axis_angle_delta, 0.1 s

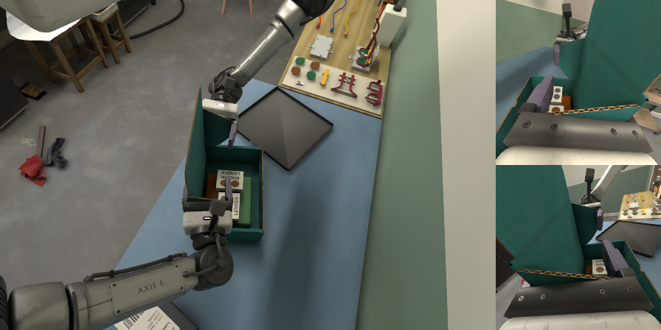R 162 -38 200, -65 76 0, 76 65 -3, 74. L 88 69 201, 49 -87 0, -87 -49 3, 76. Base. Camera 358 -226 723, -26 46 -85, 80 59 8

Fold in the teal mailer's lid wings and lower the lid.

right position: 0.0 0.1 0.0; gripper: 6.9
left position: 0.0 0.0 0.0; rotation: 0.22 -0.17 -0.96 0.1
base: 0.0 0.0 0.0
